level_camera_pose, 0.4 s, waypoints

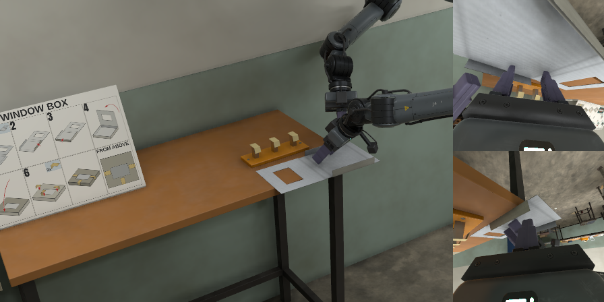R 266 861 1758, -6 77 -64, 100 0 -9, 0. L 201 890 1692, -48 78 40, -64 0 -77, 55. Base. Camera 1709, -4 45 89, 100 9 0
R567715690494577436600500491000 L550723673452578540436500423055 B500500500

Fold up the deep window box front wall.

R575715692475576440592500461000 L551724672453579539436500423055
